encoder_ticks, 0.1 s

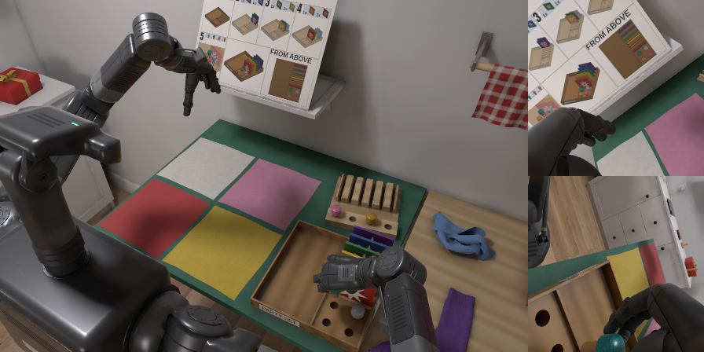R joints 50 83 -54 108 125 -66 -110, 384 -320 119, 40 18 -90, -40 92 1, 23, tips 14 27 124, 24 65 126, 6 64 125, -10 43 56, -22 42 51. L joints 101 24 -50 92 61 -115 52, 514 116 423, 0 0 -100, -100 0 0, 96, tips 15 12 123, 21 -106 124, 4 -106 125, -13 -107 122, -28 -104 102. Torso joints 262. Base. Camera -153 -475 956, 63 40 -67, 51 -86 -3
2618,2996,1438,3280,3471,1302,797,23,14,27,124,24,65,126,6,64,125,-10,43,56,-22,42,51,3198,2316,1481,3092,2739,738,2637,96,15,12,123,21,-106,124,4,-106,125,-13,-107,122,-28,-104,102,262,0,0,2048

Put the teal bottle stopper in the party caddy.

2600,2982,1428,3267,3456,1316,781,8,16,39,121,23,59,124,6,60,124,-10,43,56,-21,41,52,3198,2316,1482,3092,2739,738,2637,96,15,12,123,21,-106,124,4,-106,125,-13,-107,122,-28,-104,102,262,0,0,2048
